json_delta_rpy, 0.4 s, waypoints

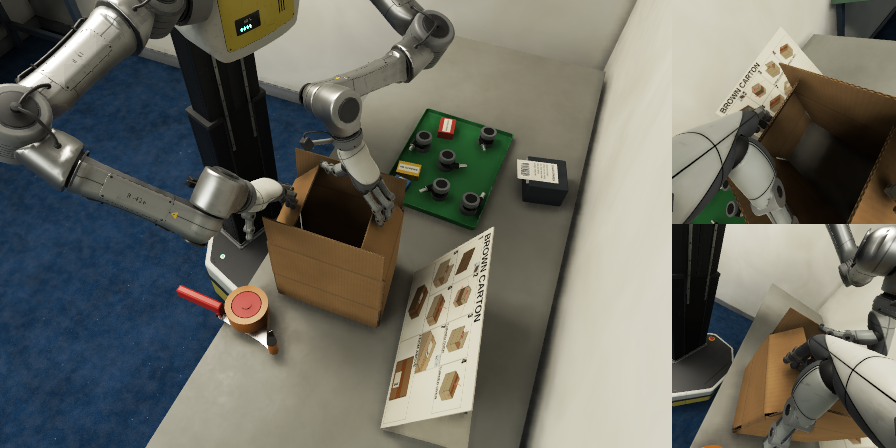R 438 -295 1075, 0 0 -100, -9 100 0, 104, tips 9 -10 133, 25 113 135, 7 113 135, -8 112 131. L 534 -132 1084, -30 -1 -95, -95 -5 30, 104, tips 6 39 115, 24 -147 109, 6 -143 112, -12 -143 108. Base. Camera 1044 -687 1992, -42 42 -80, 72 69 -1

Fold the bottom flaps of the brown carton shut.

{"right": {"position": {"x": 21.0, "y": 5.4, "z": -20.6}, "rotation": {"roll": -0.2, "pitch": -0.5, "yaw": 0.7}, "thumb": {"thumb_x": -0.2, "thumb_y": -0.3, "thumb_z": -0.2}, "index": {"index_x": -0.1, "index_y": 0.1, "index_z": 0.0}, "middle": {"middle_x": -0.1, "middle_y": -0.1, "middle_z": -0.1}, "ring": {"ring_x": -7.3, "ring_y": 3.8, "ring_z": -0.1}}, "left": {"position": {"x": -27.2, "y": -6.9, "z": -43.9}, "rotation": {"roll": 0.8, "pitch": -14.8, "yaw": -0.8}, "thumb": {"thumb_x": 0.1, "thumb_y": 0.6, "thumb_z": -0.3}, "index": {"index_x": 3.2, "index_y": 11.5, "index_z": 8.2}, "middle": {"middle_x": 1.0, "middle_y": 1.0, "middle_z": 1.0}, "ring": {"ring_x": 0.0, "ring_y": 0.3, "ring_z": -0.1}}, "base": {"forward": 0.0, "left": -0.2, "turn_left": 0.0}}
